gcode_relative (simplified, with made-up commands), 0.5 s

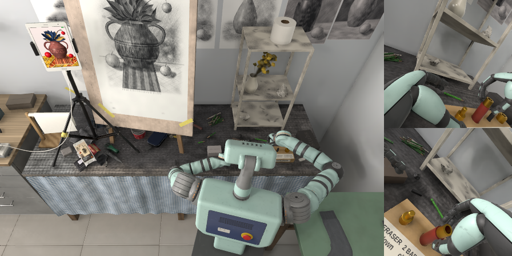R 592 -151 103, 0 0 -100, 97 26 0, 34, tips 13 16 105, 20 62 105, 5 63 105. L 534 -31 107, 32 -90 -29, -94 -33 0, 81, tips 13 10 103, 18 -89 104, 3 -90 105. Base. Camera -495 66 1382, 64 16 -75, 25 -97 0

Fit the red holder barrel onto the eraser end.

T1 G91 G1 X0.0 Y0.0 Z0.0 A0.0 B0.0 C0.0 S22.6
T1 M100 (thumb) -0.1 6.3 -0.1
T1 M100 (index) 0.0 -5.1 0.0
T1 M100 (middle) 0.1 -4.3 -0.3
